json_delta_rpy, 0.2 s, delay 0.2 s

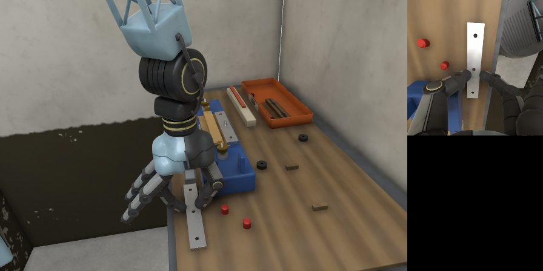R 461 -132 40, 0 0 -100, -80 60 0, 17, tips 0 -20 175, 30 125 156, 0 20 178, -30 124 157. Camera 197 -489 455, 57 65 -50, 72 -69 -7

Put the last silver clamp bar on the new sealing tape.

{"arm": {"position": {"x": 0.0, "y": 0.1, "z": 0.0}, "grip": 0.06, "thumb": {"thumb_x": 0.0, "thumb_y": 4.3, "thumb_z": 0.1}, "middle": {"middle_x": 0.0, "middle_y": -5.6, "middle_z": 0.1}}}
